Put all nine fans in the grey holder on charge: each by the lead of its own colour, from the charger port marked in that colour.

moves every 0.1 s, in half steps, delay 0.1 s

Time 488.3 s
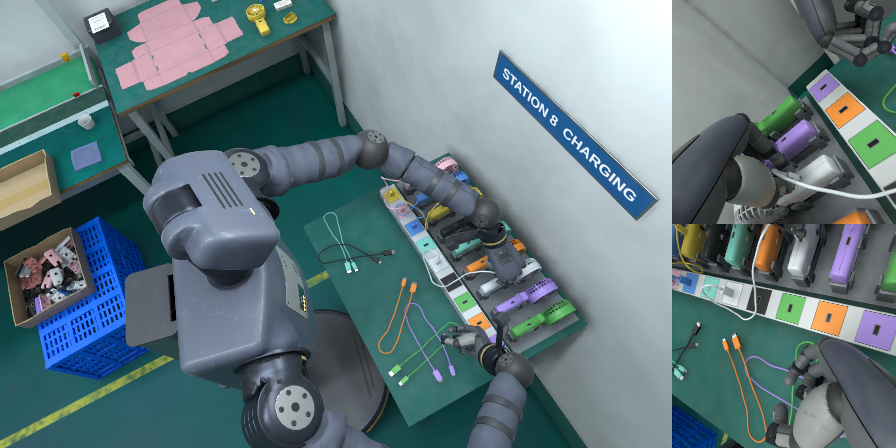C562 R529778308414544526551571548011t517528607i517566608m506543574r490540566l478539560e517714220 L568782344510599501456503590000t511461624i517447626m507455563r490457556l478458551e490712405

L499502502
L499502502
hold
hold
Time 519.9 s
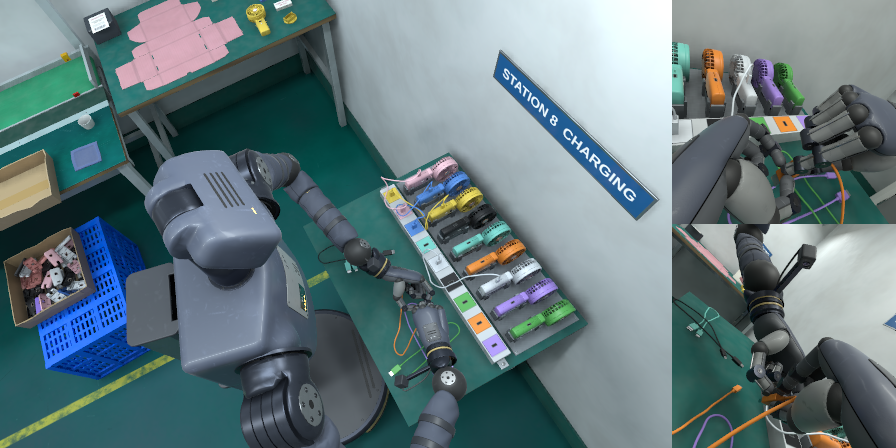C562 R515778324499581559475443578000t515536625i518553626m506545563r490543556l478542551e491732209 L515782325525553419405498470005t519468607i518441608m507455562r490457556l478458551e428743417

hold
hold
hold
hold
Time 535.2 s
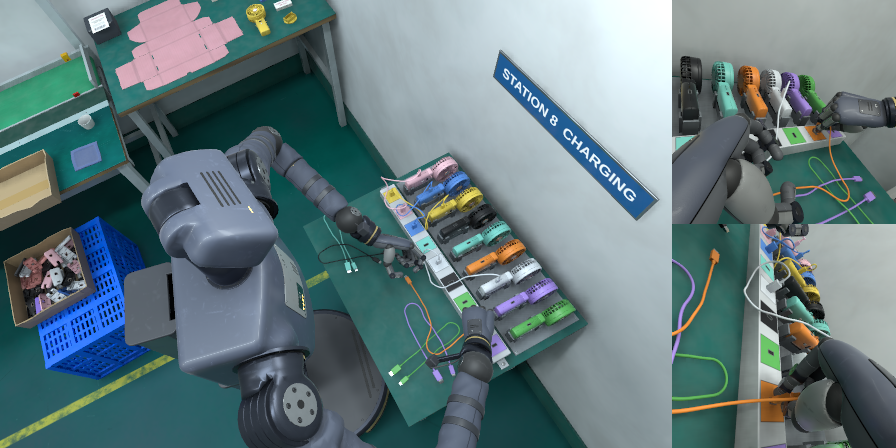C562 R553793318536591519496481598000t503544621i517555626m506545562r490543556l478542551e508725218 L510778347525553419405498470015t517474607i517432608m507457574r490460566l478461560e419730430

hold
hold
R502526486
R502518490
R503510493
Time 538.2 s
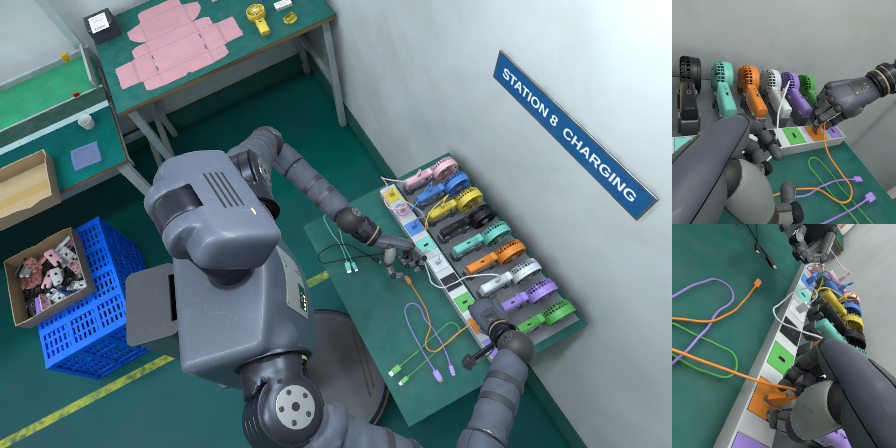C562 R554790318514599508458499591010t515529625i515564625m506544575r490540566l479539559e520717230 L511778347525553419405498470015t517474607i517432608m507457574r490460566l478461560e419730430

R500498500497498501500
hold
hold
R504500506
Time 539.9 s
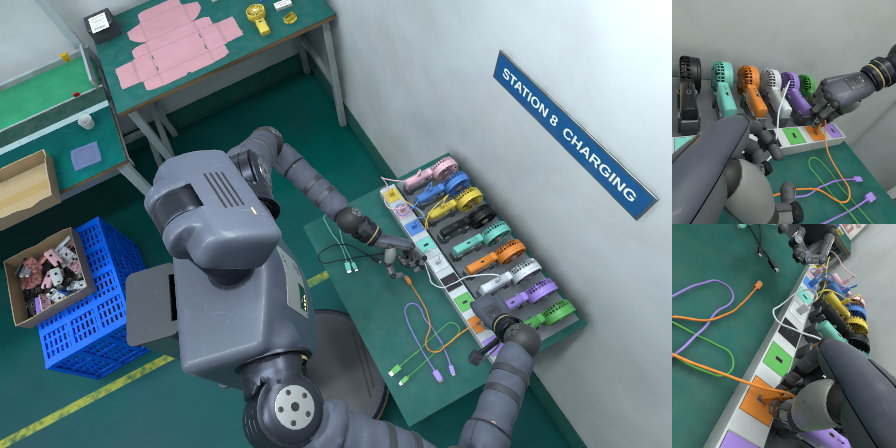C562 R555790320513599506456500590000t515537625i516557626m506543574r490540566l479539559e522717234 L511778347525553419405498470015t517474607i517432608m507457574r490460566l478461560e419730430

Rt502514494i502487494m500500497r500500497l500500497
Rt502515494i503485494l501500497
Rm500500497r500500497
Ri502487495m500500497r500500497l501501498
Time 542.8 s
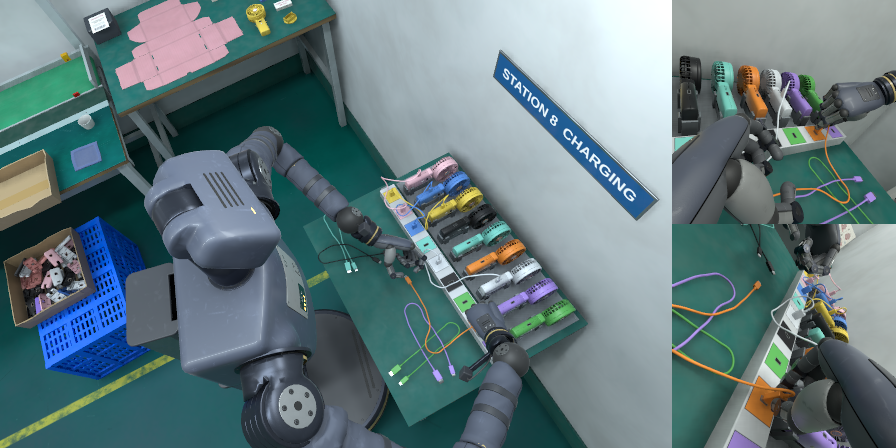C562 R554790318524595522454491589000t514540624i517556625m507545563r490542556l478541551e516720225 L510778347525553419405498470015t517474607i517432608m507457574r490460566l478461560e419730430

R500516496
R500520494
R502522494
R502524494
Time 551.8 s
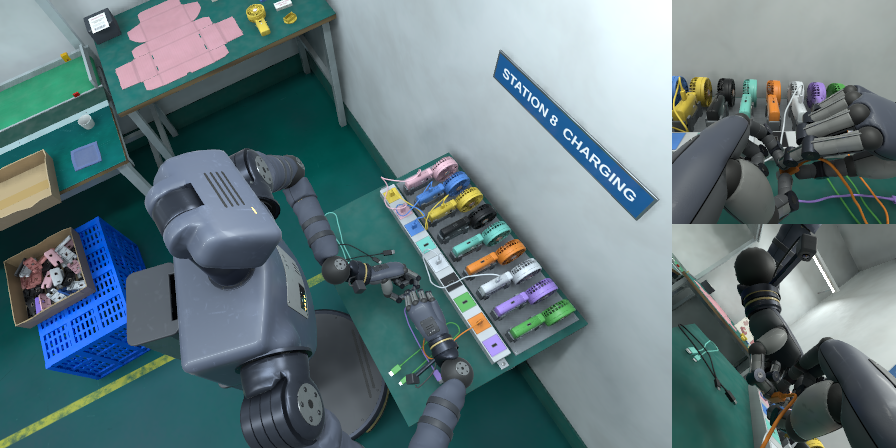C562 R511778332488563577455428553008t515531624i515564625m506543574r490540566l479539559e494739220 L511782335553570452422518440001t518465606i519443608m507455563r490458556l478458551e431744415

Rt500504500i500496500
Rt500505500
Rt500505500i501495500
Rt500504500i501495500
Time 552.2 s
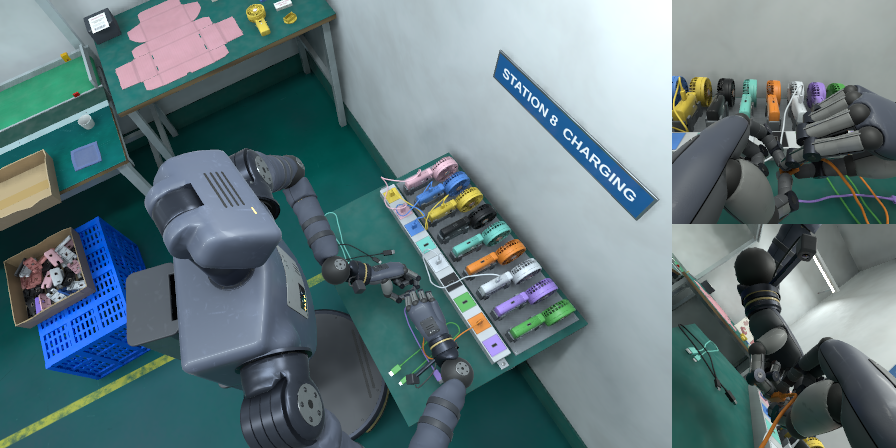C562 R511778332488563576455428553002t515534624i516560625m506543574r490540566l479539559e494739220 L511782335553570452422518440001t518465606i519443608m507455563r490458556l478458551e431744415

Rt500504500i501495500
Rt500504500i499500500
Rt500505500 L500500500
Rt500503499i501494499
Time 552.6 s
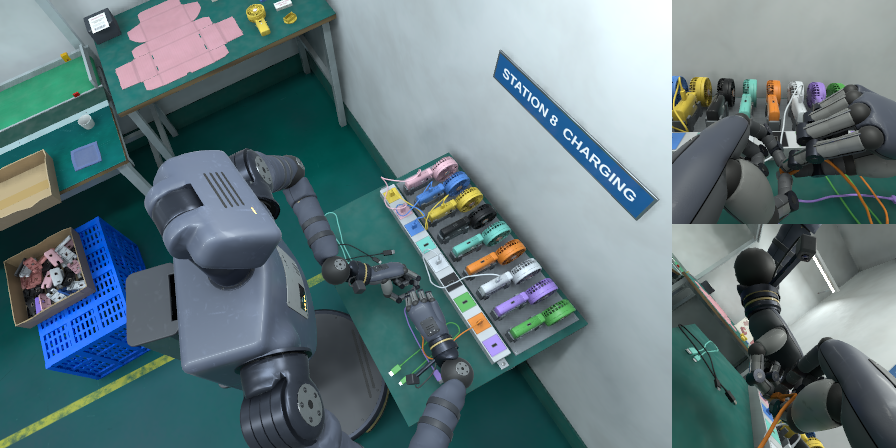C562 R511778332488563576455428553000t515538625i516558626m506543574r490540566l479539559e494739220 L511782335553570452422518440001t518465606i519443608m507455563r490458556l478458551e431744415

Rt501507497i502489497m500500498r500501498l500500499
Rt501512495i503484495m500500497r500500497l500500497
Rm500500497r500500497l501500497
Rt501512496m500500497r500500497
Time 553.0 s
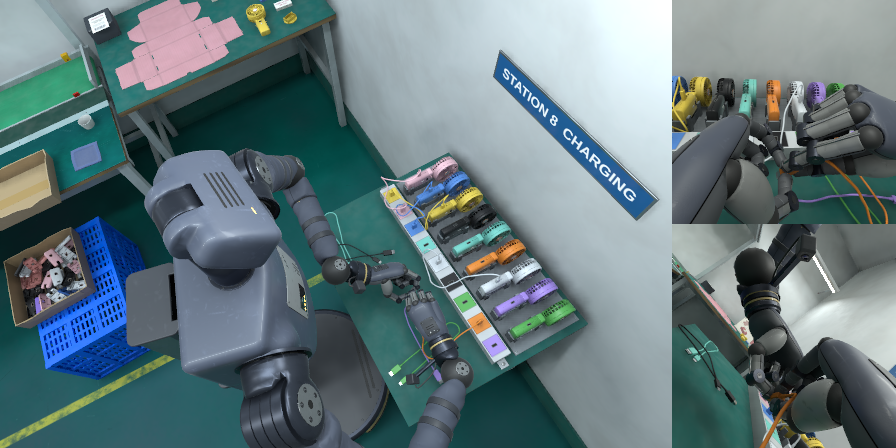C562 R511778332488563577455428553000t515539624i517556626m506543572r490540563l479540557e494739220 L511783335553570452422518440001t518465606i519443608m507455563r490458556l478458551e431744415

Rm500500497r500500497l501501498
Rm500500497r500500497l500500498
hold
Rm500500498r500500498l500500498
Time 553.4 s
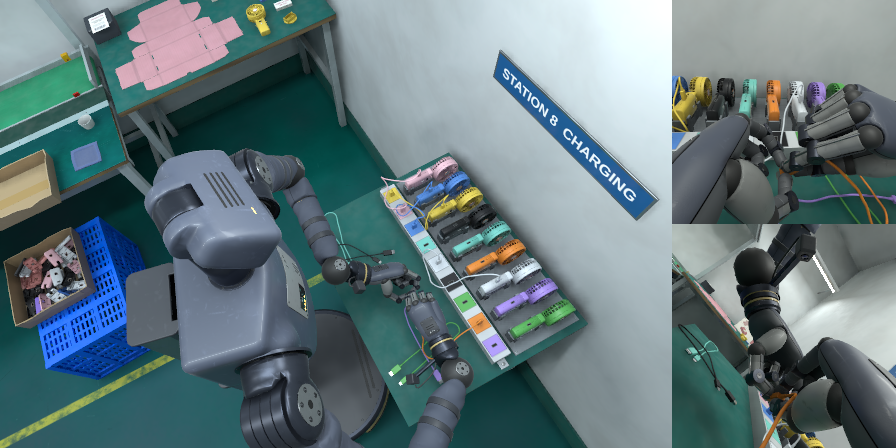C562 R511778332488563577456428553000t515539624i517556626m506543568r491540559l479540554e494739220 L511783335553570452422518440001t518465606i519443608m507455563r490458556l478458551e431744415

Rt501508497i501491496m501500500r499500500l500501500
Rt500500499i499499498m500500504r499500504l500500502
Rt500495500i499504499m500500506r500500504l500499506
Rt500494500i499505500m500500502r500499503
Rt499494500m500500502r500500502
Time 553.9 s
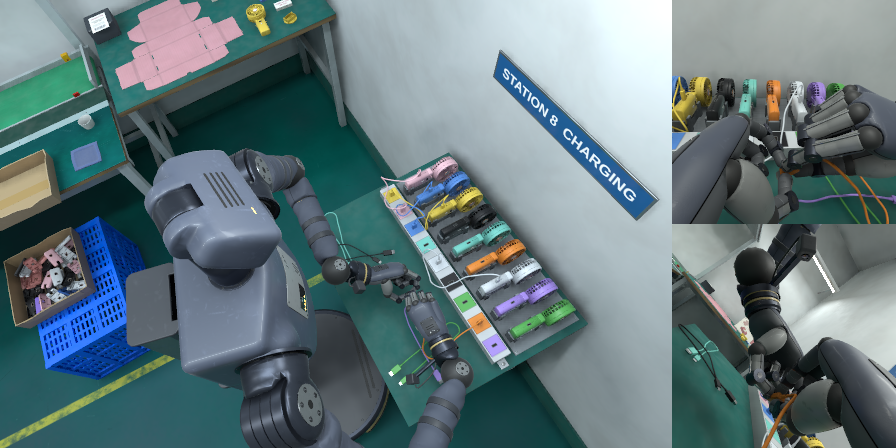C562 R511778332488563576455428553000t515537624i516558625m506543571r490540562l478540556e494739220 L511782335553570452422518440001t518465606i519443608m507455563r490458556l478458551e431744415

Rt500498500m500500502r500500502
R500498500
R501498498r500500502
Rr500501501 Lt503485492i502515490r500499500
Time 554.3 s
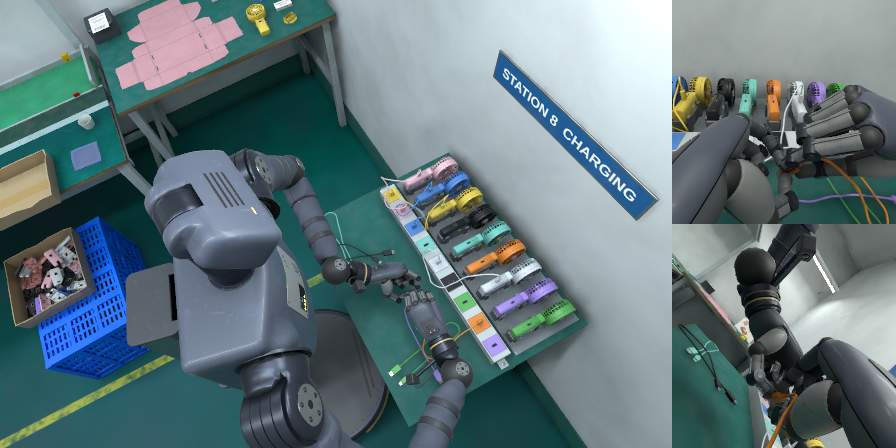C562 R511778332488563576455428553005t515532624i516561625m507543574r490540565l478539559e494739220 L511782335553570452422518440001t518465606i519443608m507455563r490458556l478458551e431744415

Rr500501501
hold
hold
R498498499500504504500
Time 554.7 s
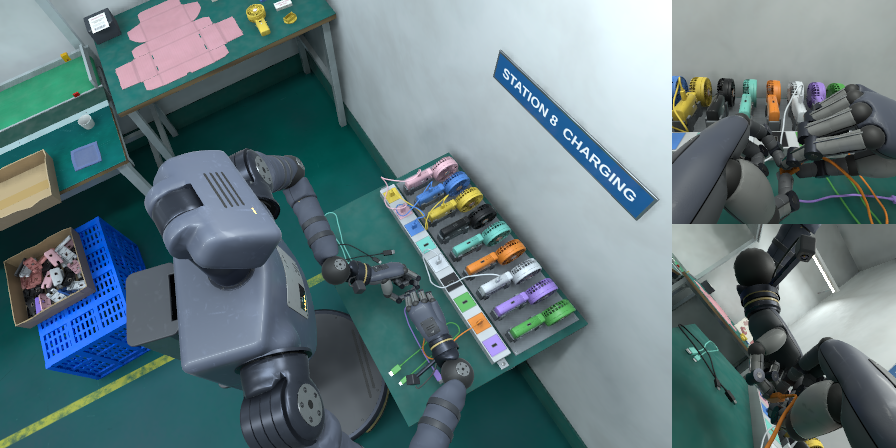C562 R511778332488563576455428553005t515533624i516561625m507543574r490540566l478539559e494739220 L511782335553570452422518440001t518465606i519443608m507455563r490457556l478458551e431744415

R498498499499508508500
R500500500
hold
hold
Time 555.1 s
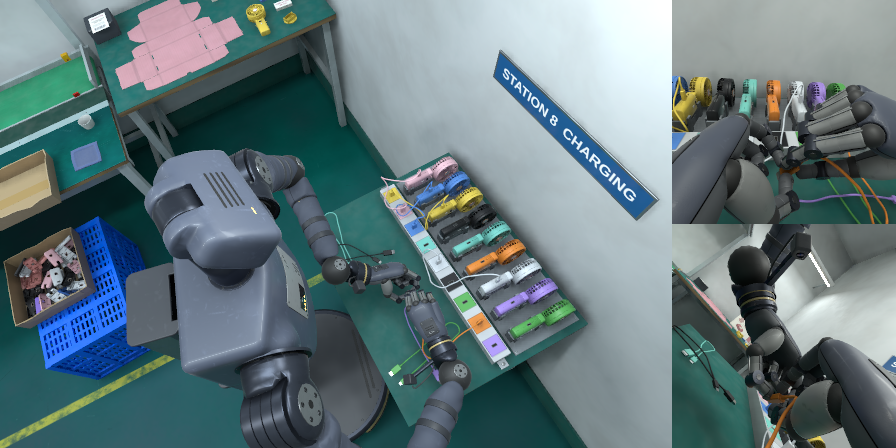C562 R511778332488563576460426555005t515533624i516561625m507543574r490540566l478539559e493739219 L511782335553570452422518440001t518465606i519443608m507455563r490457556l478458551e431744415

hold
hold
Rt500503500i500496500
Rt500504500i500495500
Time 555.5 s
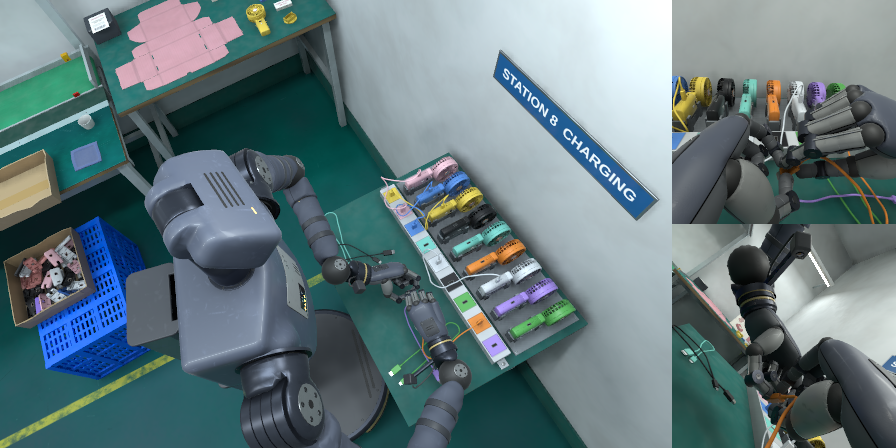C562 R511778332488563577460426555005t515533624i516561625m507543574r490540566l478539559e493739219 L511783335553570452422518440001t518465606i519443608m507455563r490457556l478458551e431744415

Rt500504500i501495500
Rt500504500i501495500
Rt500504500i500499500
Rt500501500i500498499
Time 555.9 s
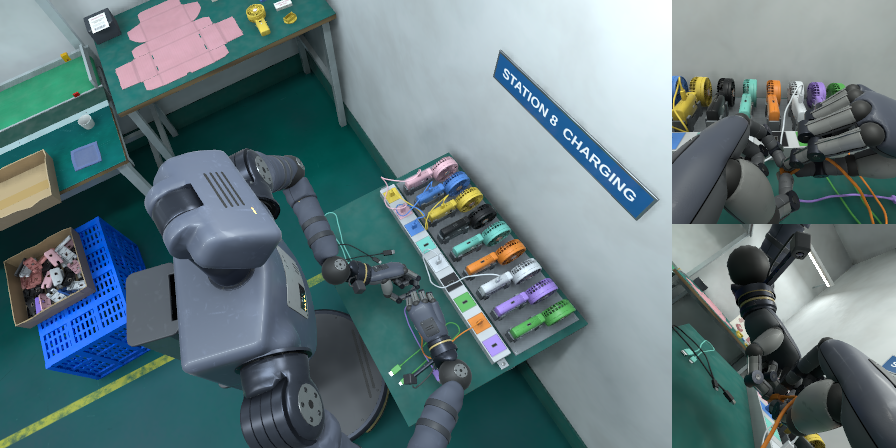C562 R511778332488563577460426555000t515537624i516557626m507543574r490540566l478539559e493739219 L511783335553570452422518440001t518465606i519443608m507455563r490457556l478458551e431744415

Rt500504499i501493498m500500499r500500499
Rt501509497i502488496m500500497r500500497l501500497
Rt501510497i502487496
Rm500500497r500500497
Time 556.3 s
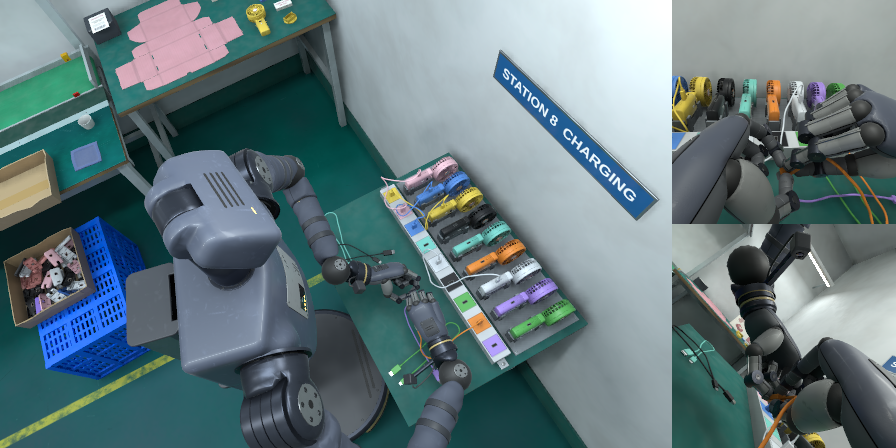C562 R511778332488563577460426555000t515538624i516555626m507544572r490540564l479539558e493739219 L511783335553570452422518440001t518465607i519443608m507455563r490457556l478458551e431744415

Rm500500497r500500497l501500498
Rm500500497l501500498
Rm500500497r500500497l500500498
Rm500500497l500500498 Lt502488494i502511492
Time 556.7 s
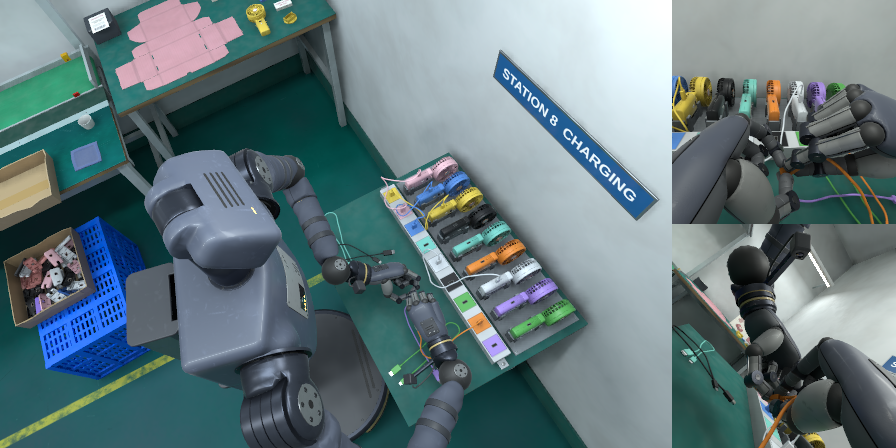C562 R511778332488563577460426555000t515538624i516555626m507544569r490540561l479539555e493739219 L511783335553570452422518440001t518465607i519443608m507455563r490457556l478458551e431744415

Rm500500497r500501497l500500498 Lt500496498i500504498
Lt500501500i499499500
Rm500500497l500501498 Lt500503500i498498500
Rr499501498 Lt500504501i499497500
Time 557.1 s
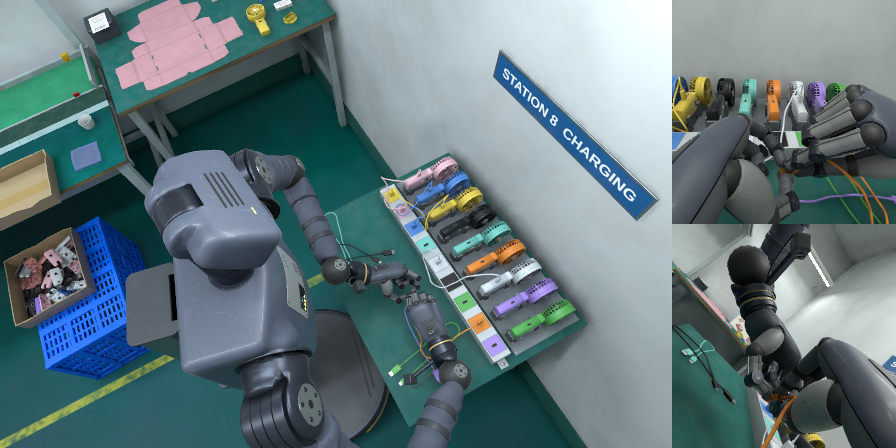C562 R511778332488563577460426555000t515538624i516555626m507544565r491541558l479539553e493739219 L511783335553570452422518440003t518466607i520442608m507455563r490457556l478458551e431744415

Lt500505500i499496500
Rt501511496m500501499r500501499l500501499 Li499494500m500501505r500502503l500500503
Li499495500m500502507r500503504l500501503
Rr500502499l500501500 Lt499501500m500501507r500502506l501502506
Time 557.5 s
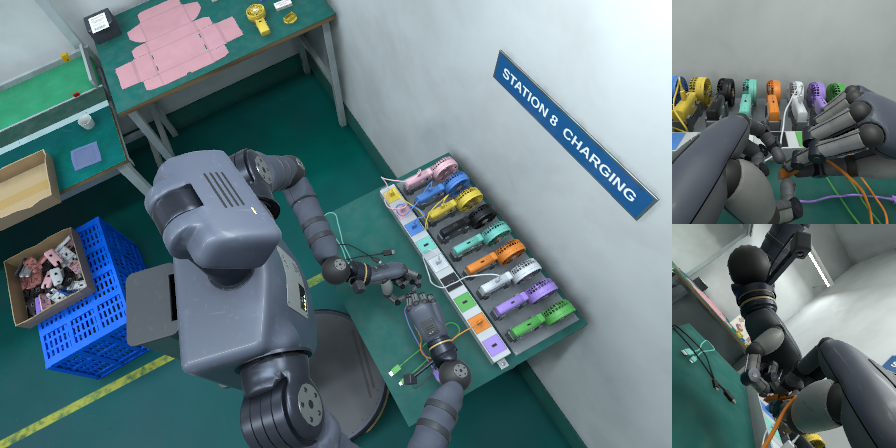C562 R511778332488563576460426555000t515538624i516555626m507544563r490542556l478541551e493739219 L511782335553570452422518440010t518471607i519436608m507456566r490458558l478459553e431744415

Lt499500500m500500506l500501503
L499500502l500500503
L495498511m500499503r500500502l500500502
L488496523r500500502
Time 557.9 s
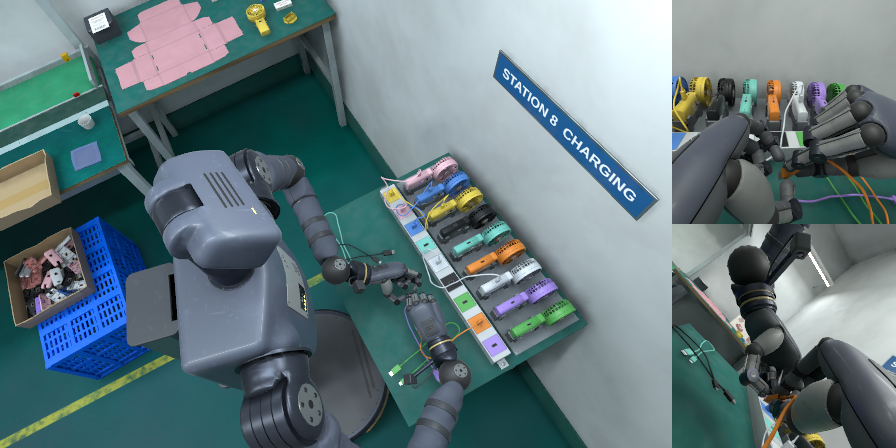C562 R511778332488563577460426555000t515538624i516555626m507545563r490543556l478542551e493739219 L510782335553570452422518440011t517472607i518435608m507457573r490460563l478460557e431744415

L482494534r500500502
R500498500 L476492542r500500502l501500501
R505484498 L470490550e473462543
R514470497496502498500 L469490554l501501501e474454547
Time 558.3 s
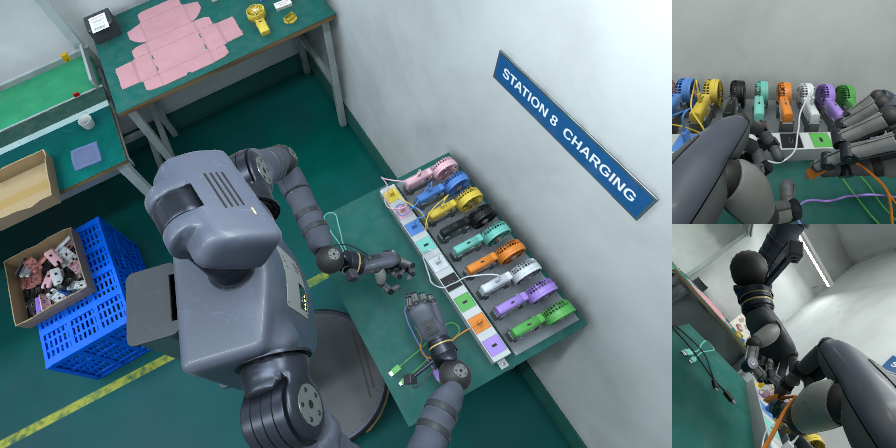C562 R511777332488563577460426555000t515538624i516555626m507545563r490543556l478542551e493739219 L506781343553570452422518440011t517472607i518434608m507456574r490460566l478460559e427739421

R528464505489504495500 L471490553
R541464515479508493500 L474490546
R552468526473510491500e567450506 L485494526
R560472534470512489500
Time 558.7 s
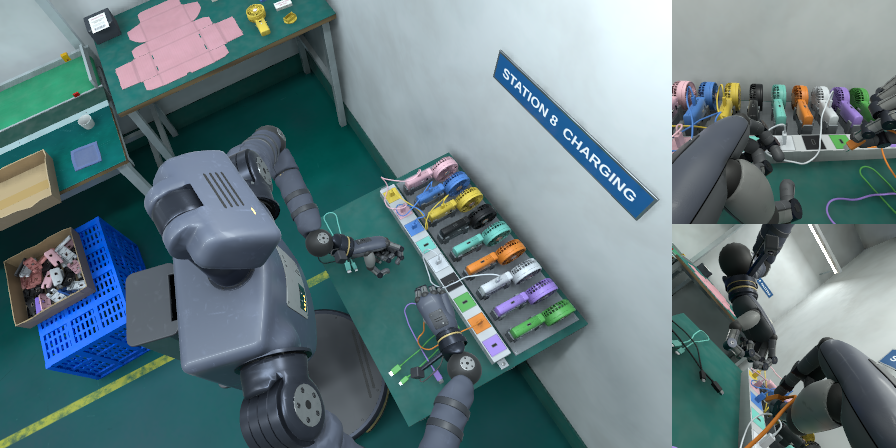C562 R518770334494572569460435564000t515538624i516555626m507545563r490543556l478542551e499734217 L500779354552570452422518440011t517472607i518434608m507456574r490460566l479461560e421729430

R563478537468512489500 L502500501
R560482538470512489500
R559488540470512489500
R558490542470512489500e570424560
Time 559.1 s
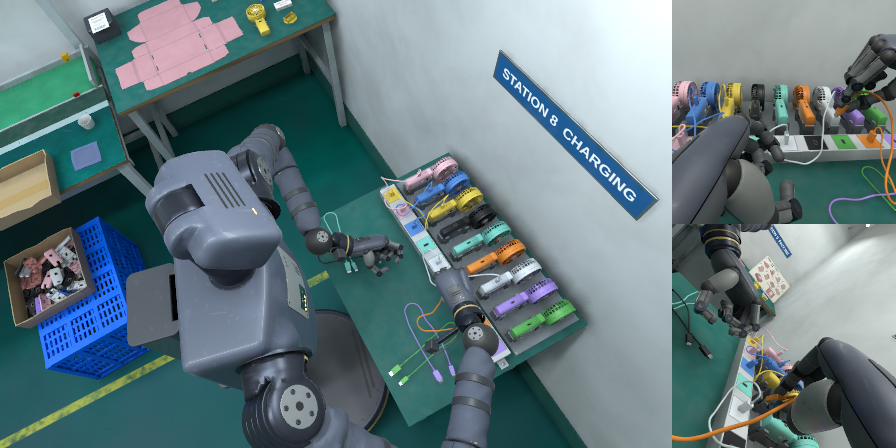C562 R532766341506586551461455580000t515538624i516555626m507545563r490543556l478542551e515721224 L500779354553570452422518440011t517472607i518434608m507456574r490460566l479461560e420729431

R560494543470512489500
R563498541470512489500
R562506543468512489500
R560510543469512487500
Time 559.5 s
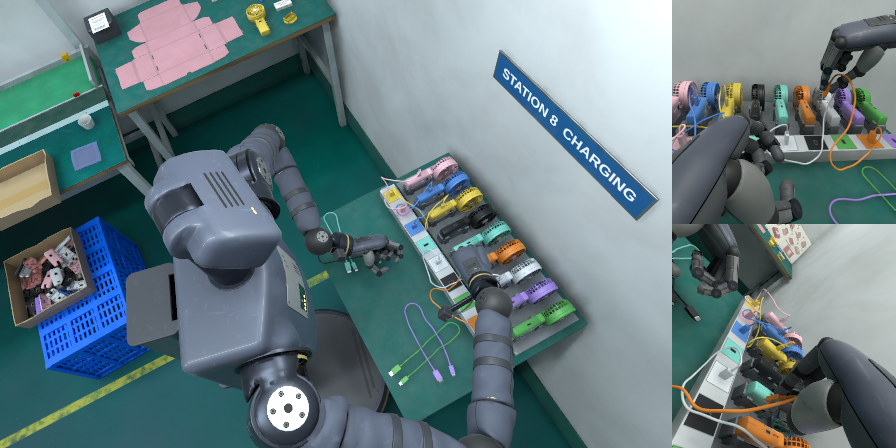C562 R546766350517594529466478591000t515538624i516555626m507545563r490543556l478542551e529705239 L500779354553570452422518440011t517472607i518434608m507456574r490460566l479461560e420728431

R557516539472510488500
R551522534476510490500e510478580
R537528526485506494500e502498564
R525530517494502498500e496514542
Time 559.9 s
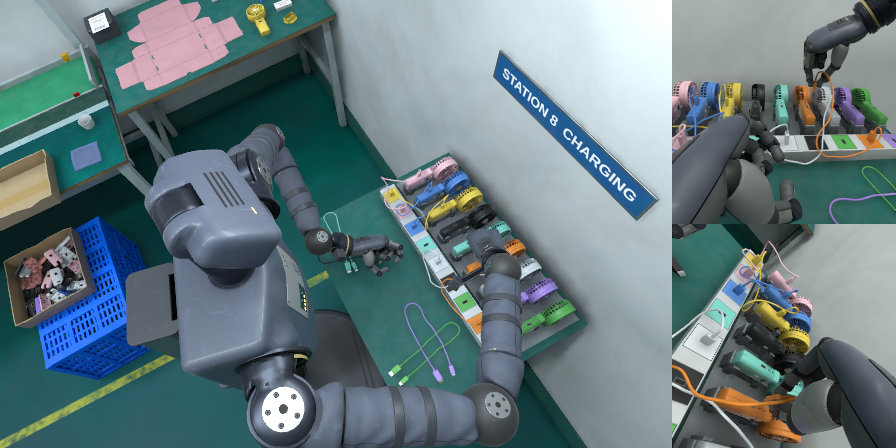C562 R558770358526596508472499596000t515538624i516555626m507545563r490543556l478542551e533698258 L500779354553570452422518440011t517472607i518434608m507456574r490460566l479461560e420728431

R510522506498502499500
R504506502
hold
hold
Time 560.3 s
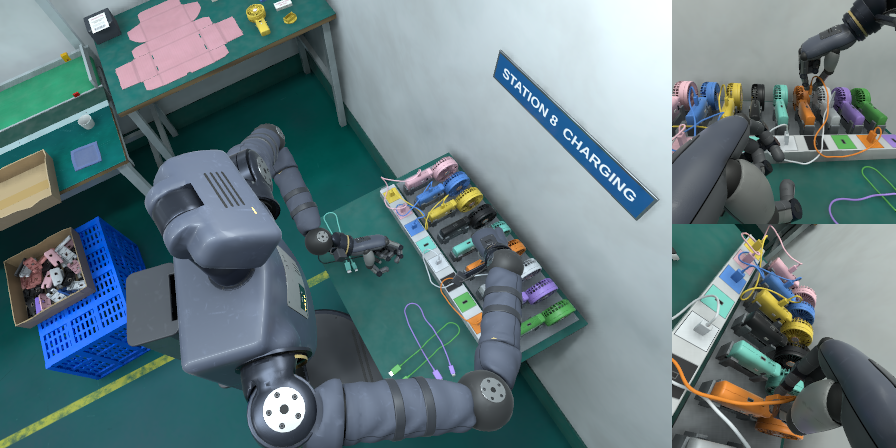C562 R561774359526596506473501596000t515538624i516555626m507545563r490543556l478542551e533700263 L500779354553570452422518440011t517472607i518434608m507456574r490460566l479461560e420728431

hold
hold
R502514496501490507500
R500526494504482512500
R500530496504484510500
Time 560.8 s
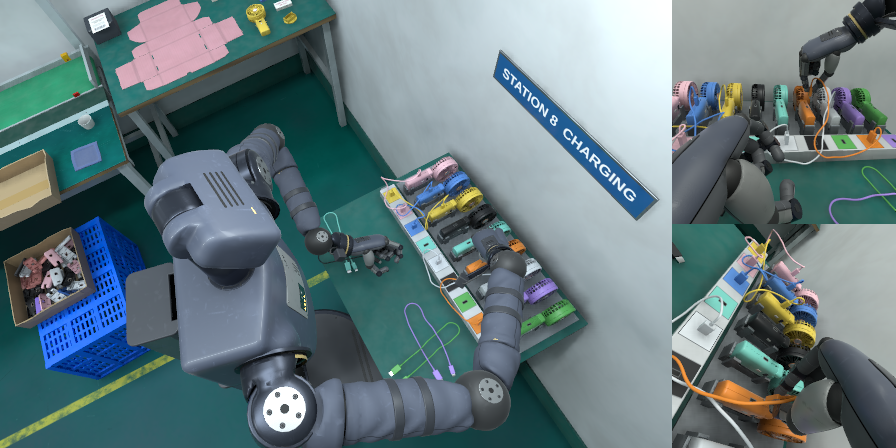C562 R561776358523597508468499595000t515538624i516555626m507545563r490543556l478542551e532702263 L500779354553570452422518440011t517472607i518434608m507456574r490460566l479461560e420728431

R501522498502490505500
R500512500
hold
hold
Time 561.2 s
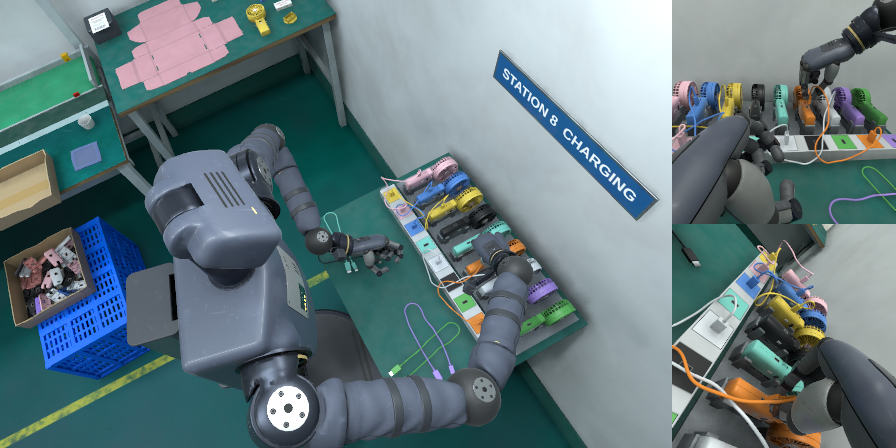C562 R561780358518598511463497593000t515538624i516555626m507545563r490543556l478542551e530708265 L500779354553570452422518440011t517472607i518434608m507456574r490460566l479461560e420728431

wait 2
R500504500502500501500
R501506503
R503508503
R502508505500498500500
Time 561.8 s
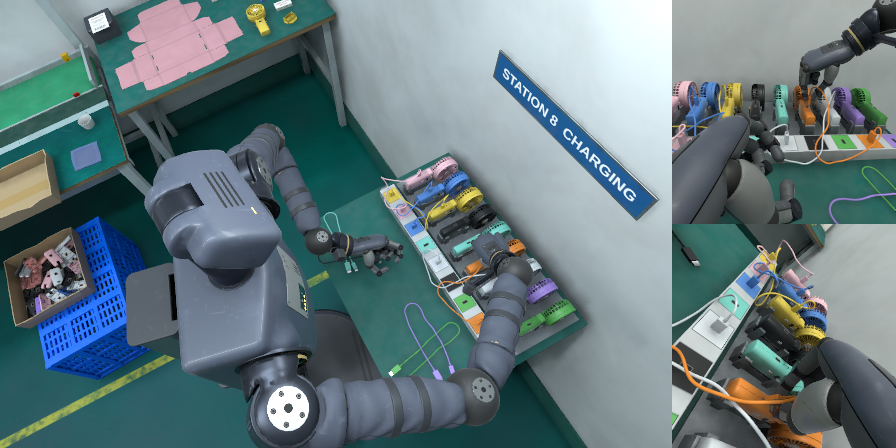C562 R561781359518598512463496593000t515538624i516555626m507545563r490543556l478542551e529709266 L500779354553570452422518440011t517472607i518434608m507456574r490460566l479461560e420728431

R499510502
R499510497
L500500500
hold
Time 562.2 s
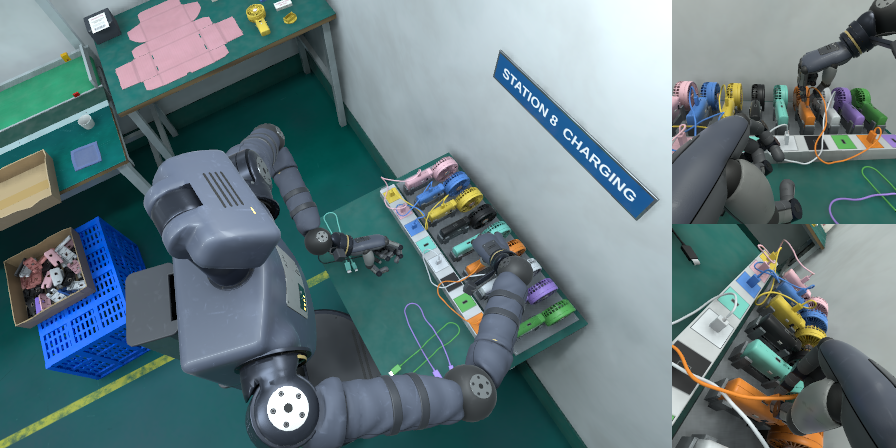C562 R561782359518598512462496592000t515538624i516555626m507545563r490543556l478542551e529710267 L500779354553570452422518440011t517472607i518434608m507456574r490460566l479461560e420728431

hold
R500508496t501512496i502486495
R500508494t502519493i504479491r500500501
R500510494t503521492i505477490
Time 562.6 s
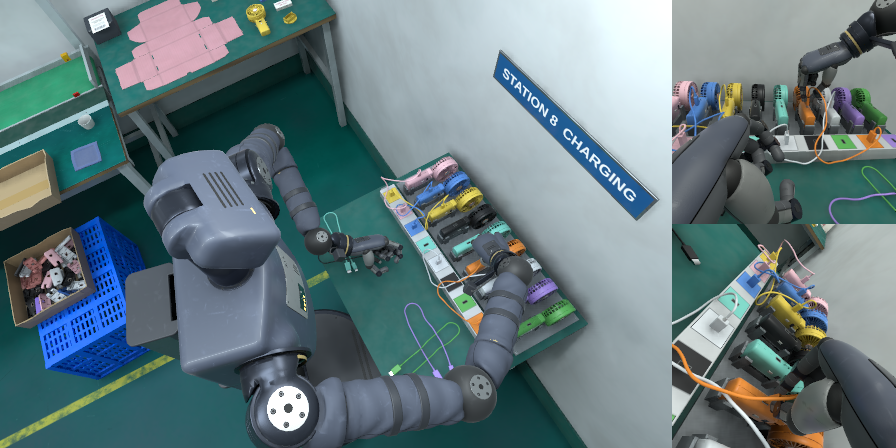C562 R561782359518598512462495592000t515538624i516555626m507545563r490543556l478542551e529710267 L500779354553570452422518440011t517472607i518434608m507456574r490460566l479461560e420728431

R500514494i504477490
R502516494r500500499
R502516494
R500516494
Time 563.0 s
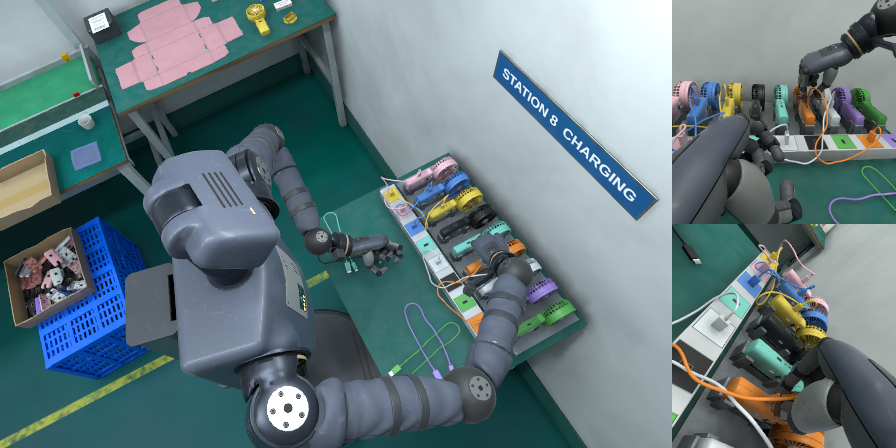C562 R561782359518597513462495592000t514540624i517555626m507545563r490543556l478542551e528710267 L499779354553570452422518440011t517472607i518434608m507456574r490460566l479461560e420728431

hold
hold
R504516491502500501500
R505516489506500500500
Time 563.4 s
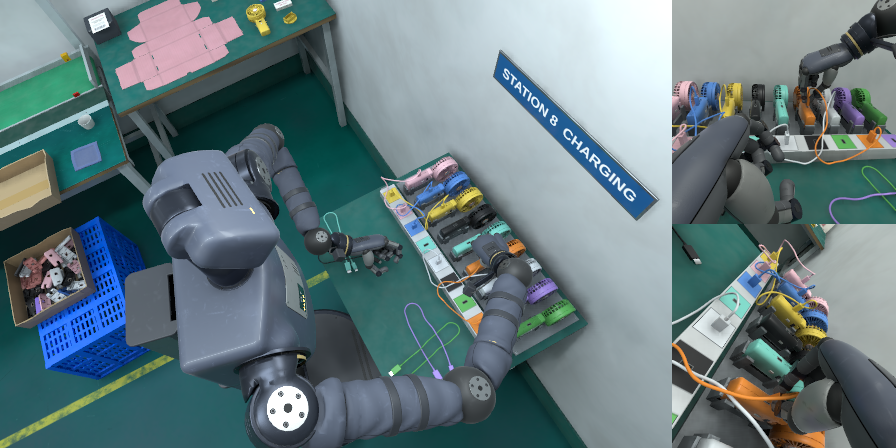C562 R561782359518597513462495592000t514540624i517555626m507545563r490543556l478542551e528710266 L499779354553570452422518440011t517472607i518434608m507456574r490460566l479461560e420728431

R505516487509500499500
R505516487509500499500t505518492
R505518489
R503522493t503519492i503476489
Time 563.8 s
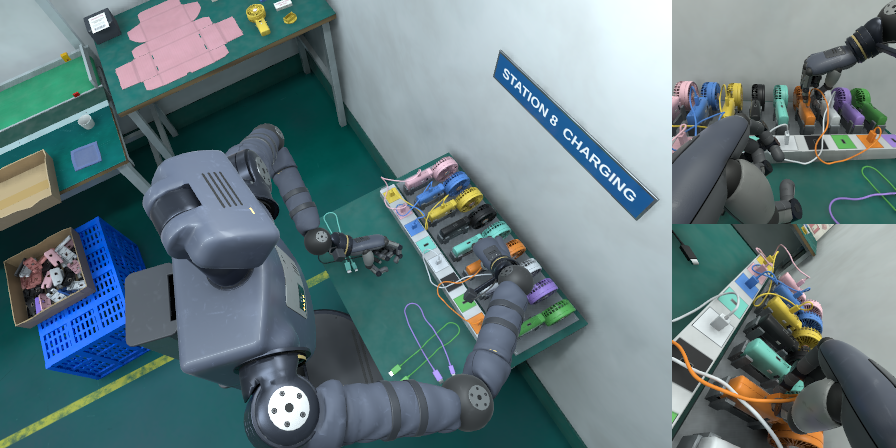C562 R561782358518596520462489592000t514540624i517556626m507545563r490543556l478542551e527713263 L499779354553570452422518440011t517472607i518434608m507456574r490460566l479461560e420728431

hold
hold
hold
R500520494499500497500t505524490i505471486
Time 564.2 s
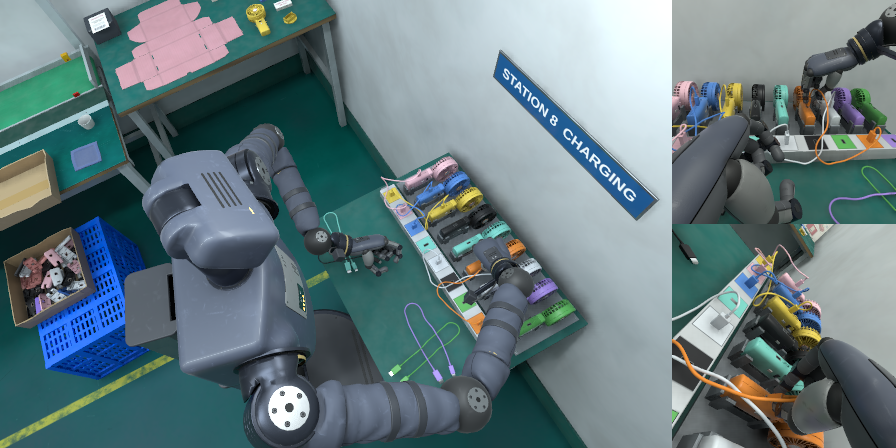C562 R561783358519596520462488592000t513540623i517556626m507545563r490543556l478542551e527714263 L499779354553570452422518440011t517472607i518434608m507456574r490460566l479461560e420728431

R499520493500500494500t505525489i505470485
R497522492500500494500
R499526491500500496500
R501528492
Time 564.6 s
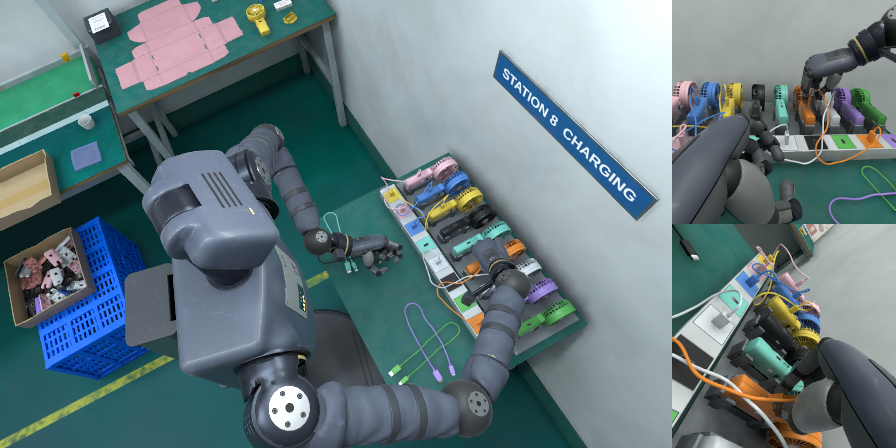C562 R561783358522595522461488591000t513541623i516556626m507545563r490543556l478542551e527714261 L499779354553570452422518440011t517472607i518434608m507456574r490460566l479461560e420728431

R501530492
R501530492
R502530490
hold
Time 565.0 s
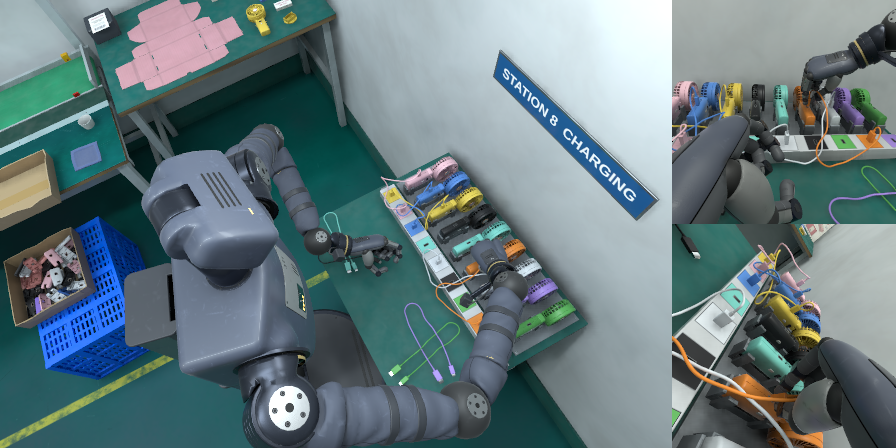C562 R561784358523595523461487591000t511541623i516556626m507545563r490543556l478542551e527715261 L499779354553570452422518440011t517472607i518434608m507456574r490460566l479461560e420728431

hold
hold
R501526492498508499500
R499526491500516496500e504494484
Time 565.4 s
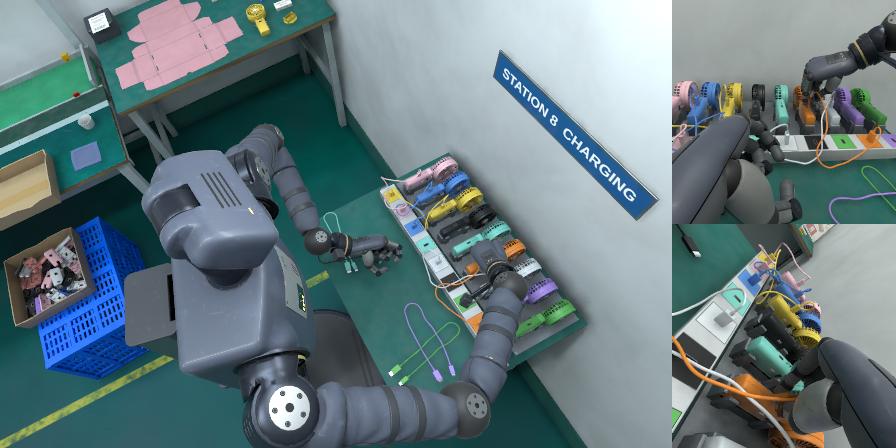C562 R561784358523594523462487592000t510542623i516556626m507545563r490543556l478542551e526715261 L499779354553570452422518440011t517472607i518434608m507456574r490460566l479461560e420728431

R500526489498518495500
R500524489498518495500
R500526489499512497500
R502526490498506499500
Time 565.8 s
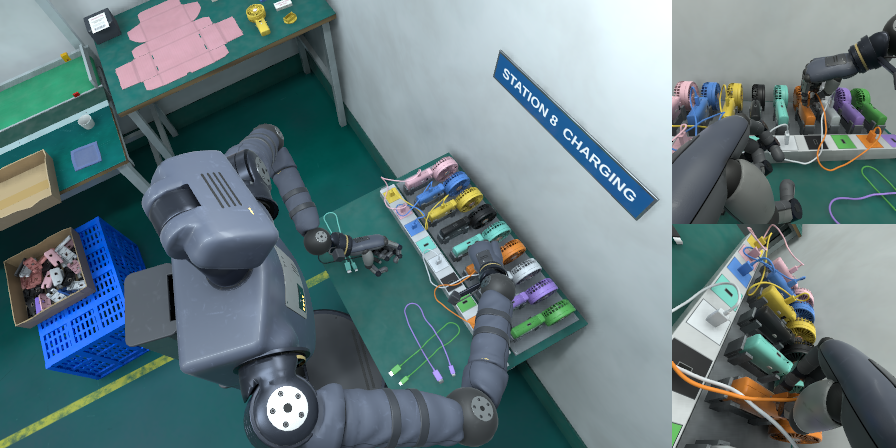C562 R560784358530593521473487595000t509542622i517556626m507545563r490543556l478542551e528712258 L499779354553570452422518440011t517472607i518434608m507456574r490460566l479461560e420728431

R502526490496504500500
R504526491
hold
hold
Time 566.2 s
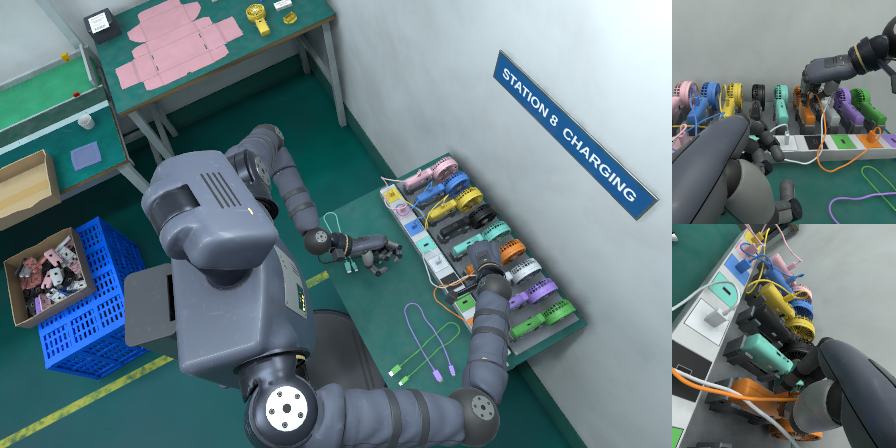C562 R560785358531593521476487596000t509543622i517556626m507545563r490543556l478542551e529711258 L499779354553570452422518440011t517472607i518434608m507456574r490460566l479461560e420728431

R505526489498502504500
R505526487502504505500
R505526487502504505500
R505526487503504503500
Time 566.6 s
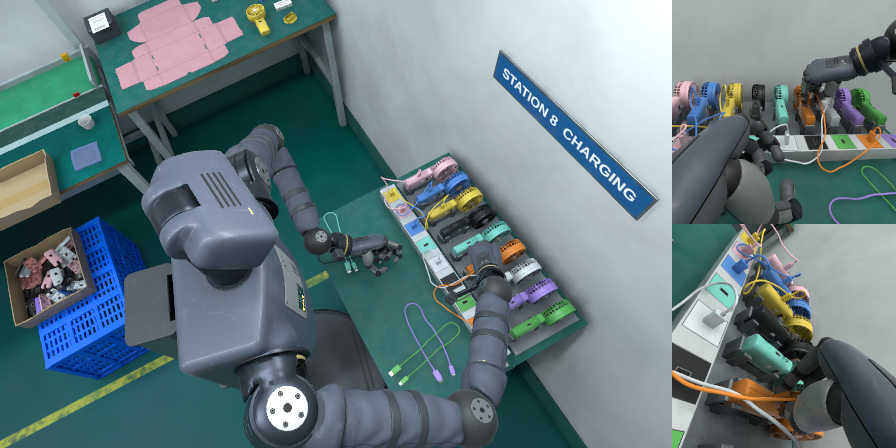C562 R560785358530593523477484596000t508543622i517556626m507545563r490543556l478542551e528712257 L499779354553570452422518440011t517472607i518434608m507456574r490460566l479461560e420728431

R505526487
hold
R505526489
hold
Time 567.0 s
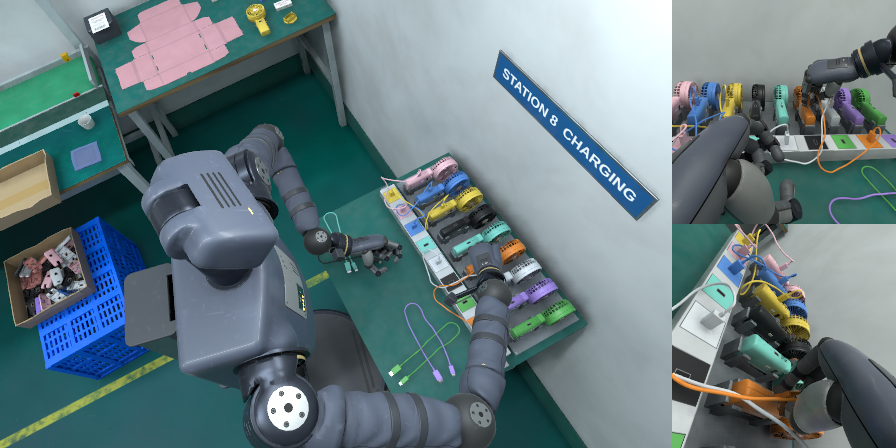C562 R560785358530592525479481596000t508543622i517556626m507545563r490543556l478542551e528713255 L499779354553570452422518440011t517472607i518434608m507456574r490460566l479461560e420728431

hold
R505526487495504502500t511528486i507464480
R504526486495506502500t511529485i507462478
R505526487496508500500
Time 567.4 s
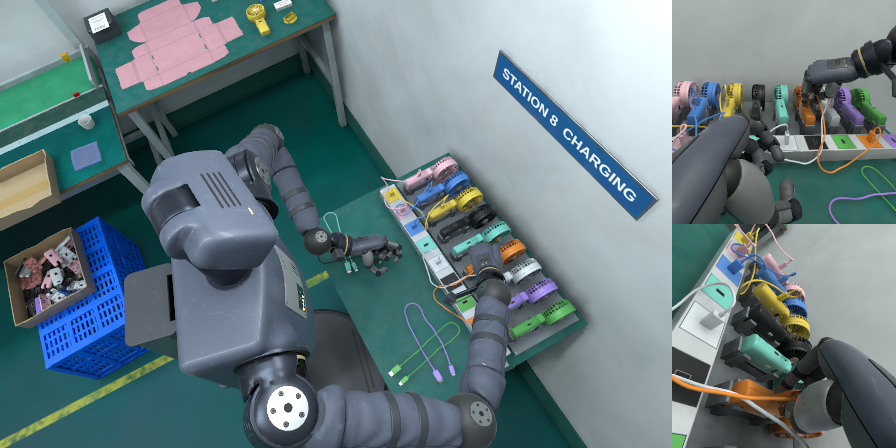C562 R560785358530592524480481596000t508544622i516556626m507545563r490543556l478542551e528713255 L499779354553570452422518440011t517472607i518434608m507456574r490460566l479461560e420728431

R505526487497508501500
R506528485
R506530485495502502500
R506532485
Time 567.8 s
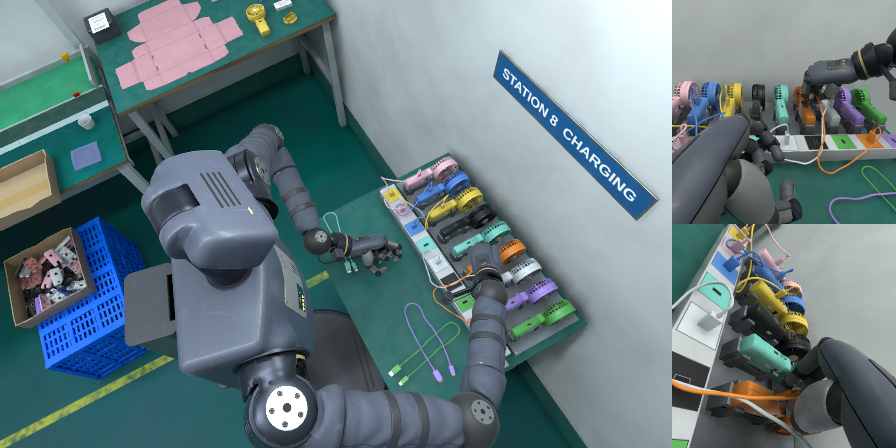C562 R560785358531592524484480597000t507545621i517557627m507545563r490543556l478542551e529711255 L499778354553570452422518440011t517472607i518434608m507456574r490460566l479461560e420728431

hold
R507534483
hold
hold
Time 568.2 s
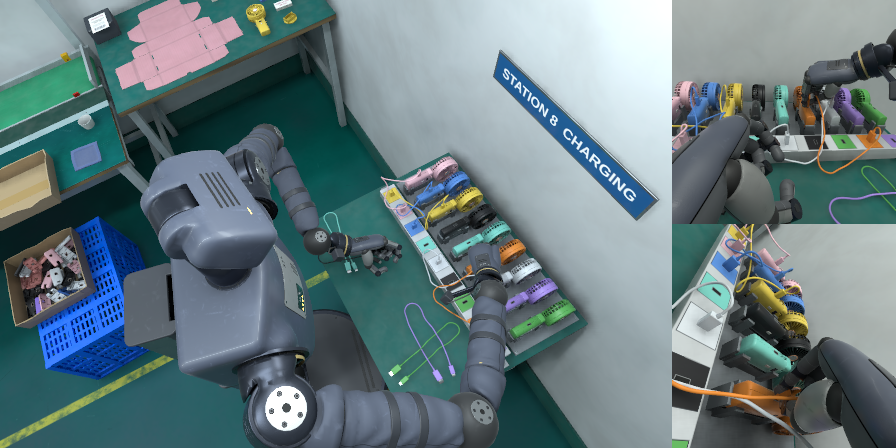C562 R560785357531592524484480597000t507546621i517557627m507545563r490543556l478542551e529711256 L499778354553570452422518440011t517472607i518434608m507456574r490460566l479461560e420728431

hold
R508532486488500502500
R508532486486500503500
R508532486484500502500
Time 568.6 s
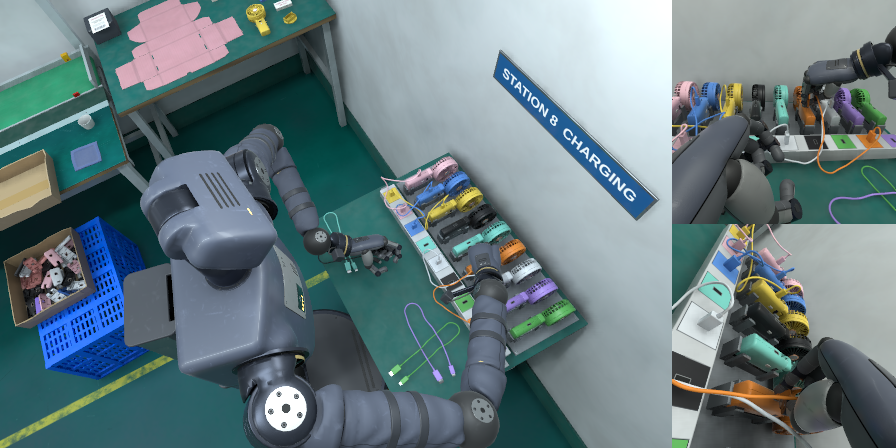C562 R560785358531593522484482597000t507546621i517557627m507545563r490543556l478542551e529711256 L499778354553570452422518440011t517472607i518434608m507456574r490460566l479461560e420728431

R508532486484500502500
R508534486484500502500e504490521
R508534486484500502500e502492520
hold
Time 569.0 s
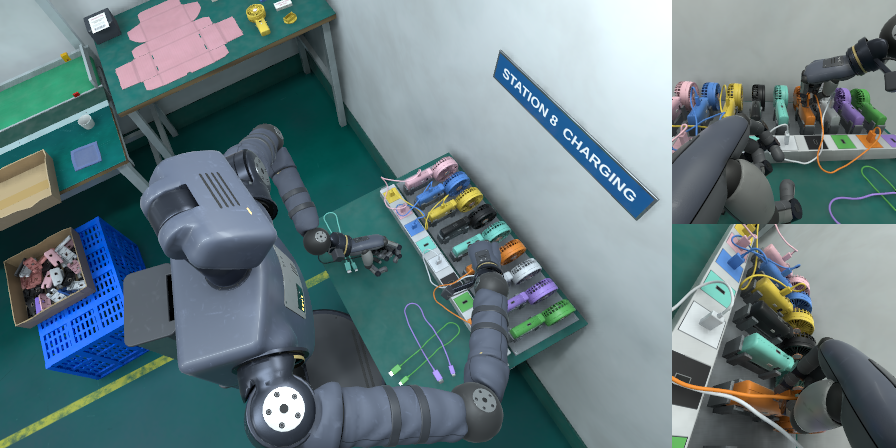C562 R560785358530594516484489598000t507545621i516557627m507545563r490543556l478542551e530707259 L499778354553570452422518440011t517472607i518434608m507456574r490460566l479461560e420728431

R509534484490502502500
hold
hold
R508534482499500502500
